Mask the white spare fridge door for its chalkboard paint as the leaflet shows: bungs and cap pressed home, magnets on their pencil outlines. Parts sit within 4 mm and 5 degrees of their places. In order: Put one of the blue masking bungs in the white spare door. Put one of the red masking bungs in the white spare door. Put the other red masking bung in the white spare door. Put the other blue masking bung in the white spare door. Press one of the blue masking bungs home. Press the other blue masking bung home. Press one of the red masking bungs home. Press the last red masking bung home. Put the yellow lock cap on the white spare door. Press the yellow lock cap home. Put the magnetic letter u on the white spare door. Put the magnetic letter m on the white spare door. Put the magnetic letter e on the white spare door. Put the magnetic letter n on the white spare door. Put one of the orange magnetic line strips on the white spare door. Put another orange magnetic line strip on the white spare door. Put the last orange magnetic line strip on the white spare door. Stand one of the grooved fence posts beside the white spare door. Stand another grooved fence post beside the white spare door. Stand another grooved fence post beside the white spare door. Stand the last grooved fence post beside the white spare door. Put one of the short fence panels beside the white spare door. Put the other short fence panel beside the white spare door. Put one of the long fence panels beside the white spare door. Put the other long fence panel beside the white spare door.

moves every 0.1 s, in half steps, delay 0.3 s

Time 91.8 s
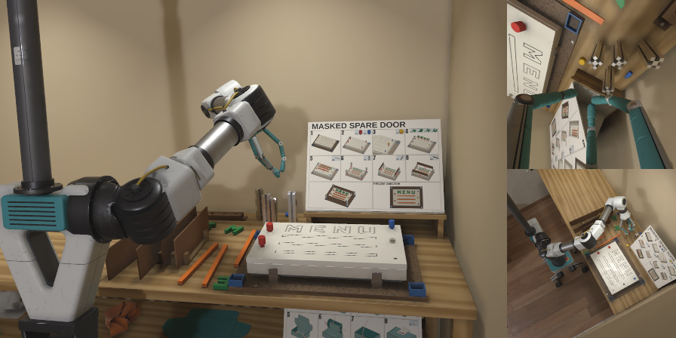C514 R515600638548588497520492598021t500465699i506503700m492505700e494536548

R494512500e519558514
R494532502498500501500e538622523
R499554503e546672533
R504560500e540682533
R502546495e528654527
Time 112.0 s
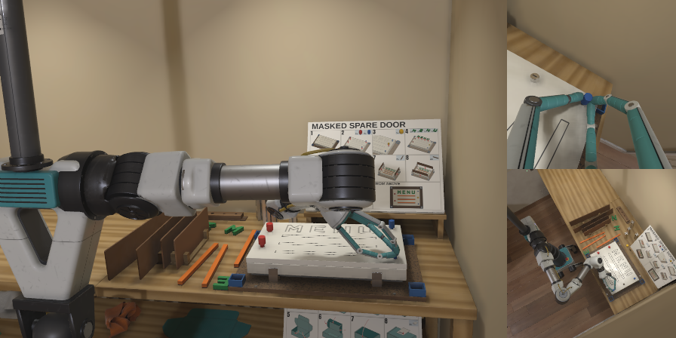C514 R578627526577561482478500402008t500478699i504502700m496501700e534557452

Rt500511497i483491492m517491493
R497504499t500514496i480489490m520490491
R499512498t500521494i471485485m528485485
R501522497t500522493i470484484m529484484
R501522497i469484483m529484484
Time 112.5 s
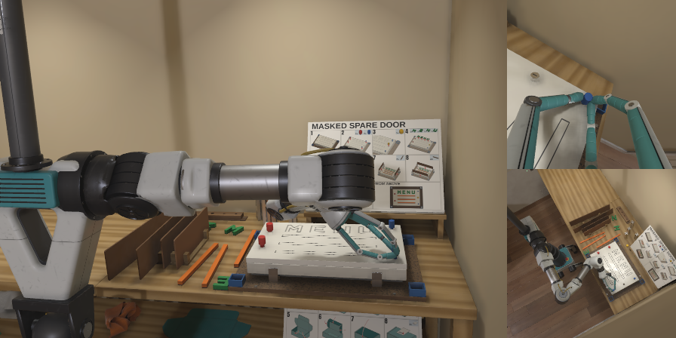C514 R578627527577561483478500402008t500478699i504501700m496501700e534557452

hold
R498506496
R498500496
R498498496
hold
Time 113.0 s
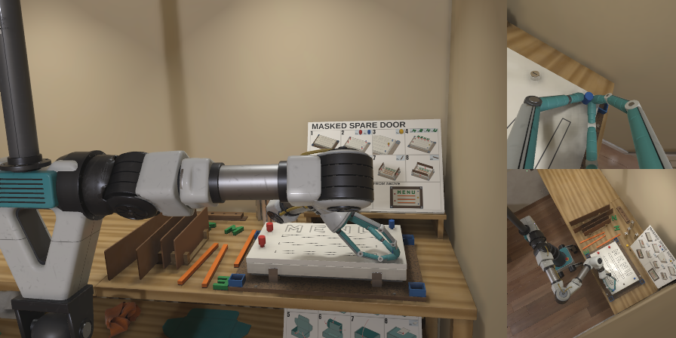C514 R578629527578560483478501402007t500479698i506501700m499501699e534557452

hold
Rt500491500i500502499m496502500
Rt500492500
Rt500492500i500502499
Rt500494500
